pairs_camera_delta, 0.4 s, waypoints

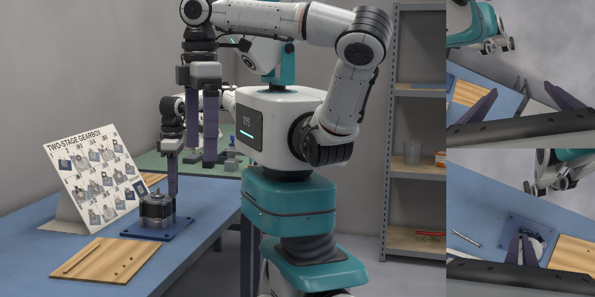R -153 129 1813, 0 98 20, -10 20 -97, 9. L -43 -2 1142, 0 98 20, 28 19 -94, 128. Base. Camera 1450, 0 -98 -20

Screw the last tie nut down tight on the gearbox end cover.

R: position x=+0 y=+0 z=+0 rotation rx=+0.1 ry=+48.2 rz=+9.7 grip=-9 | base forward=+0 left=+0 turn_left=+0.0
